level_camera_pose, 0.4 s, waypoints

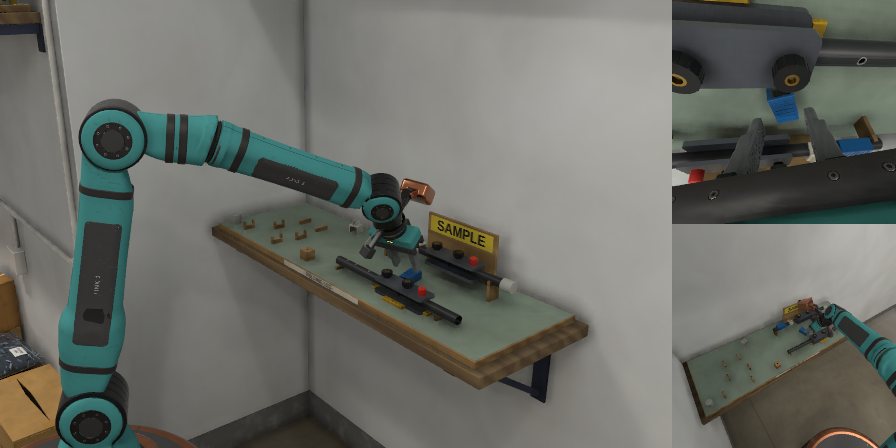R 164 636 1519, 31 85 43, -81 0 58, 44. Camera 710, 0 33 94, 100 0 0
R541659630531585543419500558044

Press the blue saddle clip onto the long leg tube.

R543664633
